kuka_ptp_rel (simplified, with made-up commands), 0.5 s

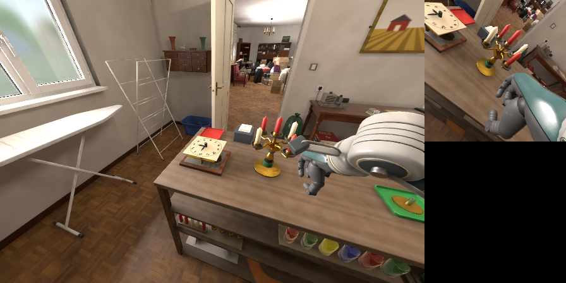R joints 71 88 -38 140 -100 99 -114, 371 -295 1075, 1 0 -100, 94 -34 0, 15, tips 17 26 106, 17 68 107, 6 44 74, -10 40 66, -21 39 60. Torso joints 637. Base. Head -7 33. Camera 140 -16 1379, 84 -11 -54, -13 -99 0

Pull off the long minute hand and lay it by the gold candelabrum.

GRIP(15.4)
SET_base({forward 95.8, left 127.6, turn_left -6.78})
